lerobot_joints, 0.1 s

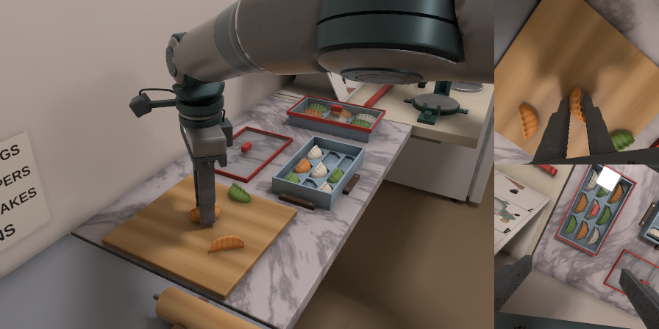R joints 103 57 -91 94 -82 99 -143, 611 -409 225, 0 0 -100, 0 100 0, 128. L joints 98 13 -119 70 -73 68 80, 717 74 32, 0 0 -100, 46 -89 0, 20. Torso joints 654. Camera 533 654 473, 17 -85 -50, -98 -19 0
{"right_j1.pos": 103.2, "right_j2.pos": 57.3, "right_j3.pos": -91.3, "right_j4.pos": 94.0, "right_j5.pos": -82.2, "right_j6.pos": 99.2, "right_j7.pos": -142.7, "right_grip.pos": 100, "left_j1.pos": 97.7, "left_j2.pos": 12.7, "left_j3.pos": -118.5, "left_j4.pos": 69.9, "left_j5.pos": -72.8, "left_j6.pos": 67.7, "left_j7.pos": 79.6, "left_grip.pos": 16, "t1.pos": 654.3}

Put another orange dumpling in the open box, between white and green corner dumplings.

{"right_j1.pos": 103.2, "right_j2.pos": 57.3, "right_j3.pos": -91.3, "right_j4.pos": 94.1, "right_j5.pos": -82.2, "right_j6.pos": 99.2, "right_j7.pos": -142.7, "right_grip.pos": 100, "left_j1.pos": 100.3, "left_j2.pos": 12.9, "left_j3.pos": -118.7, "left_j4.pos": 70.7, "left_j5.pos": -70.8, "left_j6.pos": 68.9, "left_j7.pos": 79.6, "left_grip.pos": 15, "t1.pos": 654.5}
